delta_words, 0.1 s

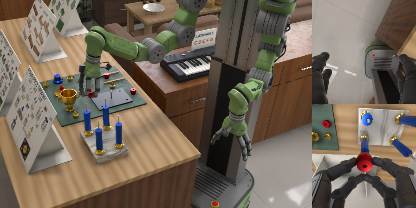R -256 943 1395, -19 97 -13, 54 0 -84, 24, tips 18 -18 146, 18 21 146, -18 5 146, -18 -5 146. L 346 1048 1196, 0 100 0, -78 0 63, 126, tips 18 74 147, 18 -74 147, -18 -74 147, -18 74 147. Base. Camera 1956, 2 58 82, 100 -4 0

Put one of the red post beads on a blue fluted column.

R right 17 up 4 near 50 tipnear 1 ccw 4 close 15t500513495i500481493m500480489r500520489 L right 0 tipaway 0 B500500500
